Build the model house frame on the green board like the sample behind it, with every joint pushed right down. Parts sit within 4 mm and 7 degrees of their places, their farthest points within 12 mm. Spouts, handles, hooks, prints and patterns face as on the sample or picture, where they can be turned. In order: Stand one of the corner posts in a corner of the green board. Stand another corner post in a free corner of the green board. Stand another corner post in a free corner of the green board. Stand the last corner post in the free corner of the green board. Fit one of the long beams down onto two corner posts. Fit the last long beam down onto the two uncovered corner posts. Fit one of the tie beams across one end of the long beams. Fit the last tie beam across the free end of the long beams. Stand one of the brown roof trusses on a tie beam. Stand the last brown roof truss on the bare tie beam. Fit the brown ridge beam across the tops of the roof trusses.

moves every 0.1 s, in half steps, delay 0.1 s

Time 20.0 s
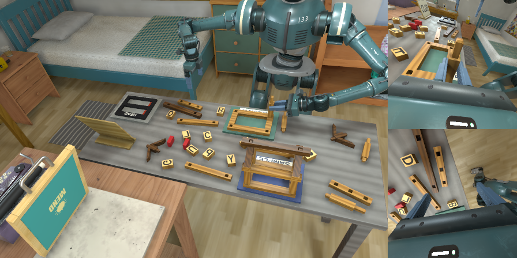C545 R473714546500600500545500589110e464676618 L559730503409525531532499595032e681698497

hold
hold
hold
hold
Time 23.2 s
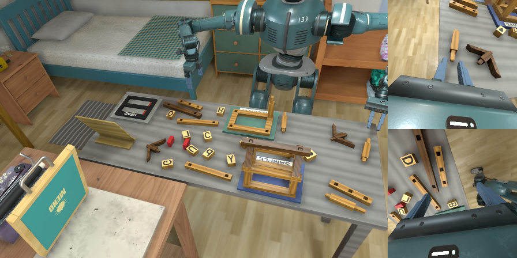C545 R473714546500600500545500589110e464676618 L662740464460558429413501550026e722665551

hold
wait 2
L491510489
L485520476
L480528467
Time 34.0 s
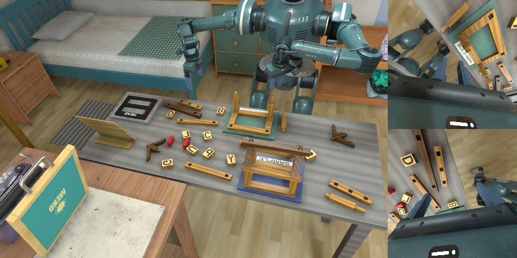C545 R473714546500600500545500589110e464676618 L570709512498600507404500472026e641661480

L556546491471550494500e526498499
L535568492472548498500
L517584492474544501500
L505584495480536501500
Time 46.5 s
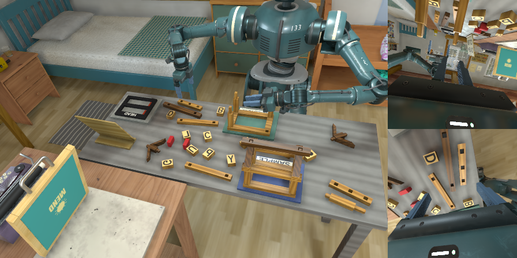C545 R458714524500600500545500589110e449676596 L524703480409526532467500406026e649691465

B544490500
B531493499
B516497500
hold
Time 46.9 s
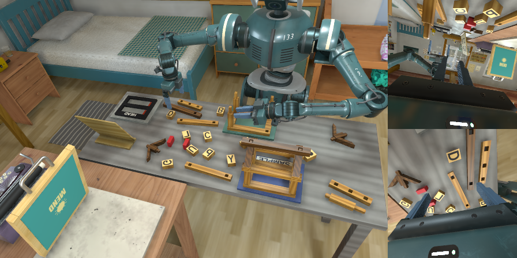C545 R449714511501600500545499589110e441676584 L515704467409526532467500406026e641691452

hold
hold
hold
hold
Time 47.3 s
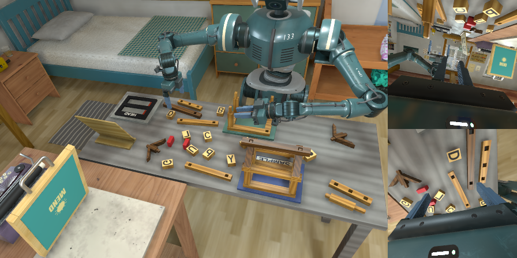C545 R450714512500600500545500589110e441676584 L516703468409526532467500406026e641691453

hold
hold
L515498496499500496500
L531494492497502492500
L554494489496504487500
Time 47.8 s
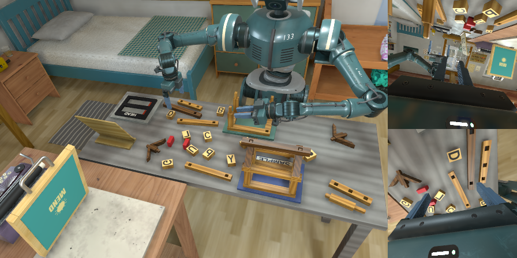C545 R450714512500600500545500589110e441676584 L518703467409528532467500406026e644689453

L571496485494504481500
L587498479491506477500
L596498472489506474510e564452518
L600502462489506472500
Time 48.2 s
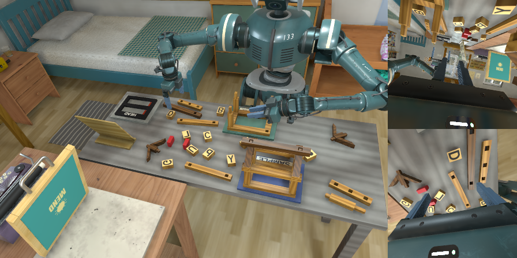C545 R450714512500600500545500589110e441676584 L535702464416543533464500407026e657681456

L596504456490508470500
L593506447488508470500
L591508439486508470500
L589508435486508470500e521472511
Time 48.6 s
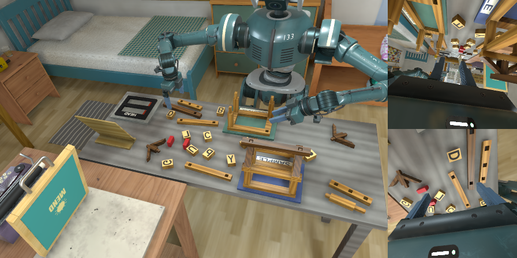C545 R450714512500600500545500589110e441676584 L556703453429563532459500409036e666674460

L585508432486506470500e511474505
L582510428486506470500e504478501
L580514424486508470500e500482498
L579516421486508470500e493482493
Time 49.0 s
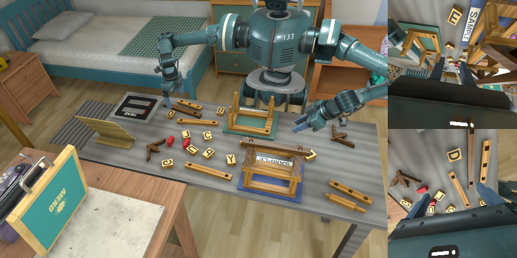C545 R450714512500600500545500589110e441676584 L574704438446580528454500411036e668669461

L575518421486506470500
L571524418483506472500
L567530416483506472500
L560538413483506472500
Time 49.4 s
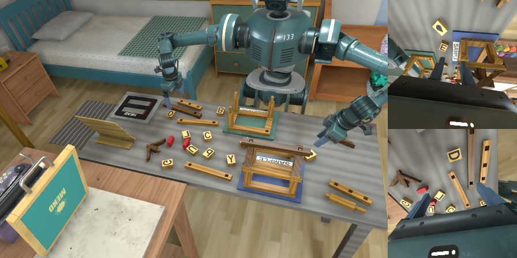C545 R450714512500600500545500589110e441676584 L591709421465592520450500413036e665667458

L552544412483506474500
L543554413485506476500
L537560416487506478500
L529568417486506480500
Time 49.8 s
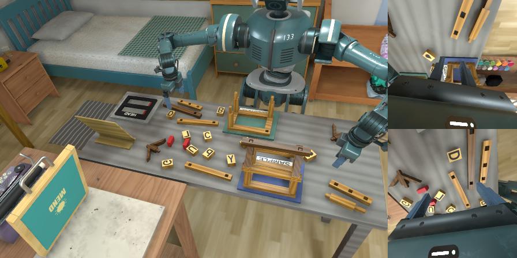C545 R450714512500600500545500589110e441676584 L602719402484598511446501416036e657669454

L524570420486506482500e446512477
L519566432488504484500
L515558445490502487500
L509548463493502491500
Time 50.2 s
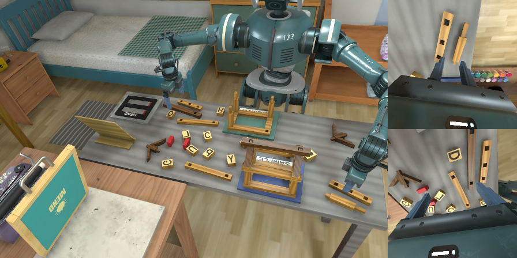C545 R450714512500600500545500589110e441676584 L607732387496600504444501417036e646672449

L505538476495502495500
L502524488496502498500
L501514494
L498506498
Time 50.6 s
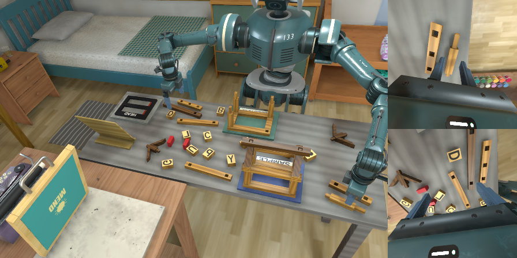C545 R450714512500600500545500589110e441676584 L609739383500600501443501418036e642674448

L500504500
hold
hold
hold
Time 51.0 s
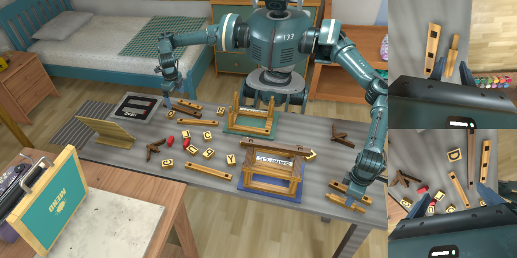C545 R450714512500600500545500589110e441676584 L609740382500600501443501418036e642675448

L500512500
L500524502
L500534502
L502538502500498500500
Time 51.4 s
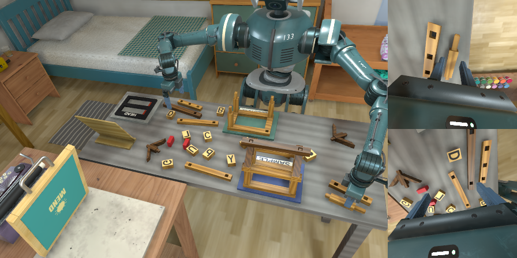C545 R450714512500600500545500589110e441676584 L609745383500600501443501418036e641677449

L500534502
L500528502
L498518500
L500512500
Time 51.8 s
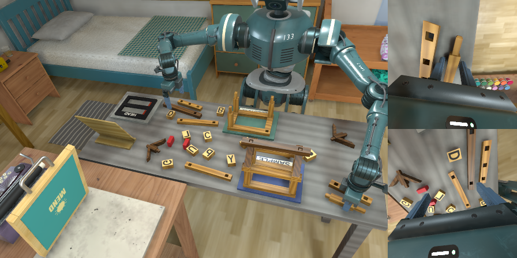C545 R450714512500600500545500589110e441676584 L609751383500600501443501418036e640680449

hold
hold
hold
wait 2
L500500500500500500464
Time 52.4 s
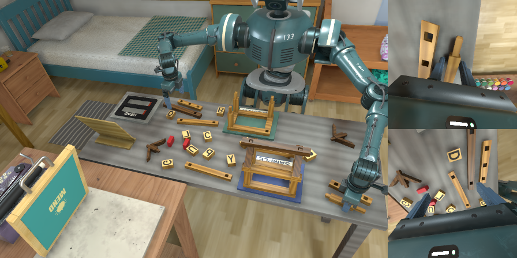C545 R450714512500600500545500589110e441676584 L609751383500600501443501418036e640680449

hold
hold
hold
hold
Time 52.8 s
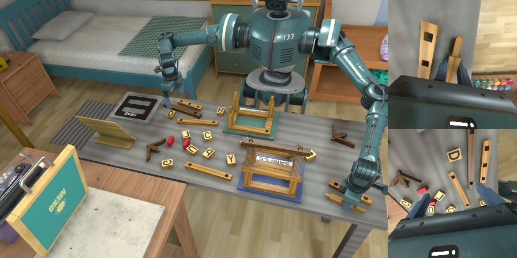C545 R450714512500600500545500589110e441676584 L609751383500600501443501418022e640680449

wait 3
L502484502498502498500
L501466508497506496500
L503454523495518493500e541470507
L507450541491530489500e564464518
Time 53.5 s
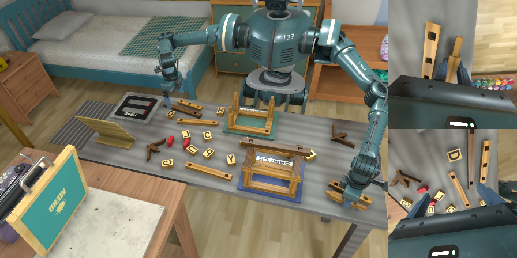C545 R450714511500600500545500589110e441676584 L609745385503600498438500421022e645676450

L508454560486540484500e575466526
L509464570480546481500
L505472571478550483500
L499480568478552485500
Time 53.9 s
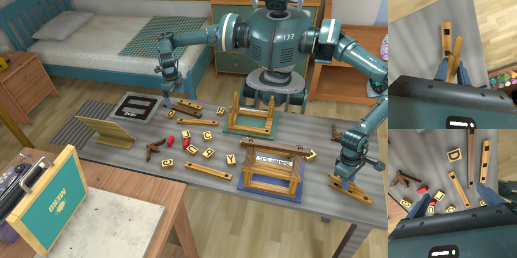C545 R450714512500600500545500589110e441676584 L611737399512597481416500446022e661670456

L492482565477552487500
L484480562475552491500
L478480560472552494500
L474480559472552496500
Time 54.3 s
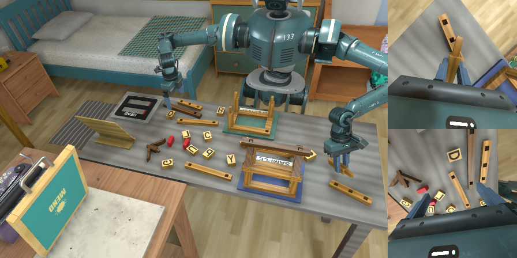C545 R450714512500600500545500589110e441676584 L608733413508590458401500483022e672669464

L470480559472552498500
L467480556474552501500
L464480548473552505500
L459480537473552507500
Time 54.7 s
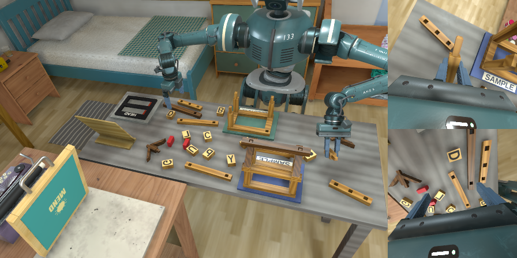C545 R450714512500600500545500589110e441676584 L601728425487579441403500522022e680669472

L453480520475552509500
L451478508474552513500
L452480510476552515500
L457480521478552517500
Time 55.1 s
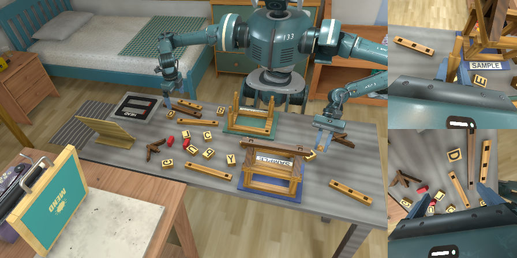C545 R450714511500600500545500589110e441676584 L591724428456565438419500558022e685669479

L457480537479552520500
L457480551481552522500
L453482565485552524500
L453484571487550525500
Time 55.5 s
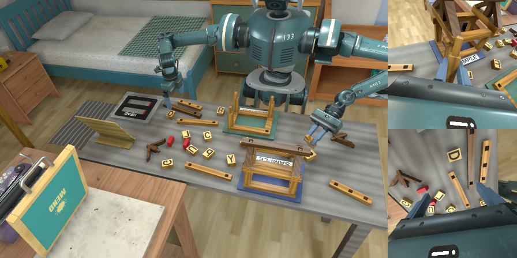C545 R450714512500600500545500589110e441676584 L581719439425547453447500585022e690668485

L464490558492536517500
L479496538497520510500
L485496526497514508500
L485496524497512506500
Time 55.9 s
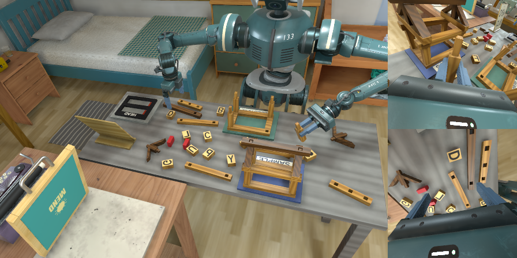C545 R450714512500600500545500589110e441676584 L575718448413537467465500594022e690669486

L485496522499512506500
L485496524499512508500
L485498524497512508500
L485498524497512508500
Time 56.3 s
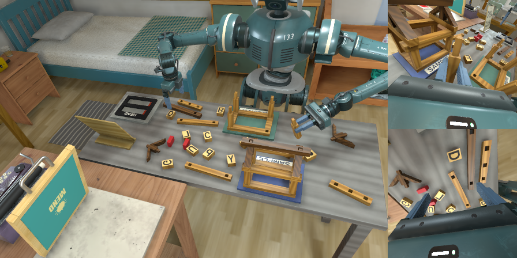C545 R450714512500600500545500589110e441676584 L572717454409533475473500596022e689671486

L485496522499512506500
L488498519499510506500e504532513
L494500515499506506500e504534519
L496502514499504504500e503538523
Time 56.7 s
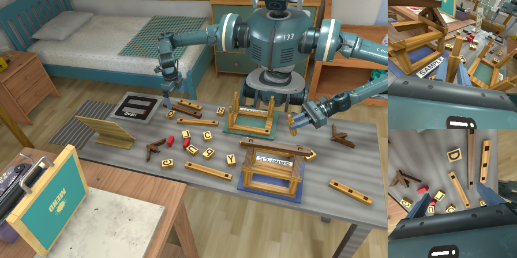C545 R450714512500600500545500589110e441676584 L570717458406529481480499598022e690677488

L492498513499506504500e502532516
L492498515498506504500e500528514
L492500515498506504500
L492500517499508504500
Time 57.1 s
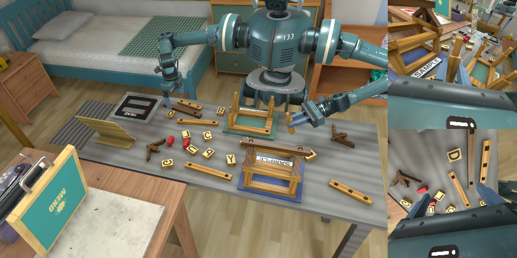C545 R450714512500600500545500589110e441676584 L568717461405527485485500599022e690683491

L492498517499508504500
L492498515499506504500
L490500515499506504500
L490500517499508504500
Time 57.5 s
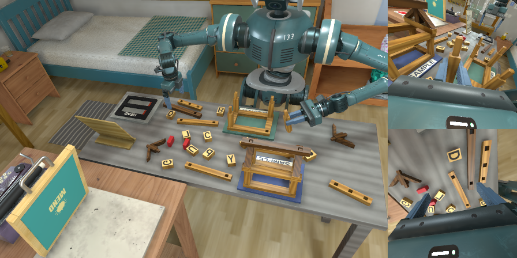C545 R450714512500600500545500589110e441676584 L566717465403524491490500600022e689689493

L479500523499516508500
L455502537500532516500
L440504543501542522500
L442510541503542523500
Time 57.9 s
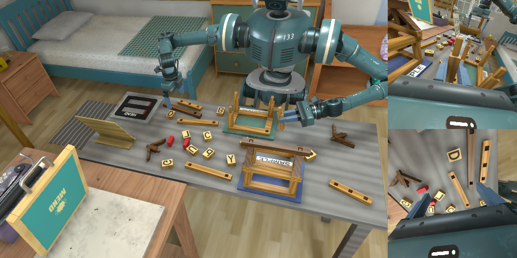C545 R450714512500600500545500589110e441676584 L557717472401513511511500599022e680707496

L455514535504536519500
L468518526502526512500
L482518516503516508500
L493516507
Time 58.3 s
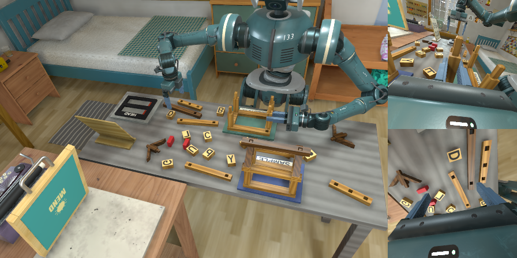C545 R450714512500600500545500589110e441676584 L550721478405501532532500595022e668720496

L498510502
L500506500
hold
hold
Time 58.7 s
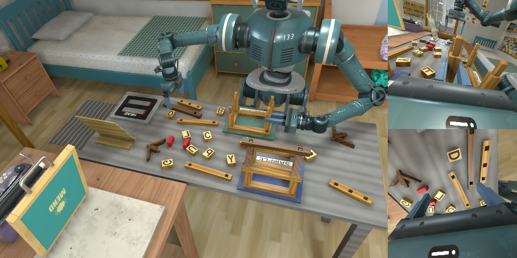C545 R450714512500600500545500589110e441676584 L550722478405501532532500595022e668721496

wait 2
L500504502
L499508504
L500512502
L500512500
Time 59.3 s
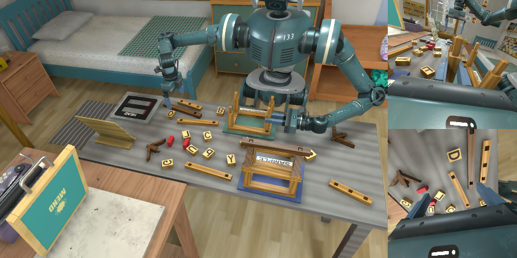C545 R450714512500600500545500589110e441676584 L550724479405501532532500595022e668721497

L500512500500502500500
L500512502
hold
L500504500
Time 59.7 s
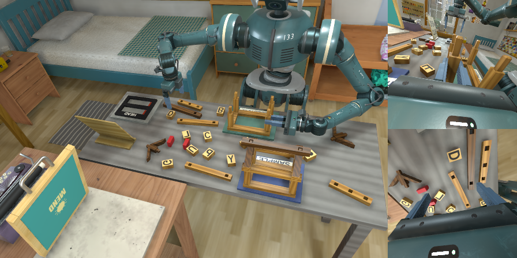C545 R450714512500600500545500589110e441676584 L550725479406501533533500594022e667722497

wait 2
L500512500
L500522500501500496500
L500532500
L502538500499498494500
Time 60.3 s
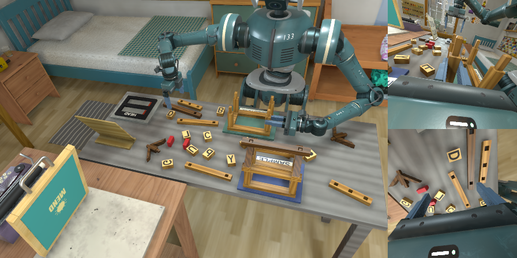C545 R450714512500600500545500589110e441676584 L550726479406500533533500594022e667722498

L502544500499498492500
L500546498499500490500
L502538498
hold
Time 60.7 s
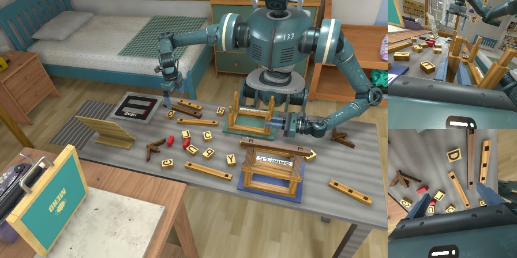C545 R450714512500600500545500589110e441676584 L550729479405501532532500595022e666723499

hold
L500520500499500494500
L500506500500500498515
L500502500500500500500
hold
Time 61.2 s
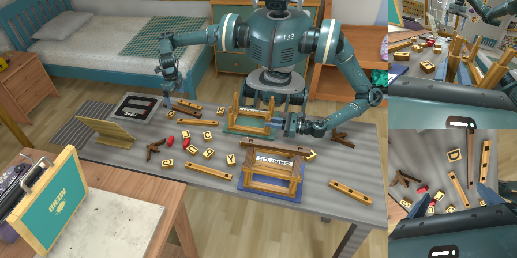C545 R450714511500600500545500589110e441676584 L550730479405501532532499595032e666723499

hold
hold
hold
R510492497502498502500 L508494497
